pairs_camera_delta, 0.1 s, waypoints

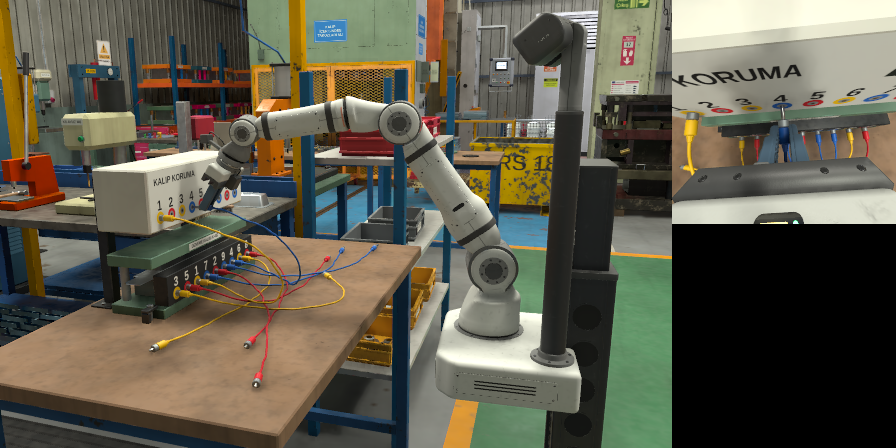R -330 -49 1522, -50 79 35, 32 -21 93, 14. Base. Camera 1381, -1 -98 -22

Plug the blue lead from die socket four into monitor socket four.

position x=-20 y=-1 z=+7 rotation rx=-0.2 ry=+0.7 rz=+0.2 grip=-14
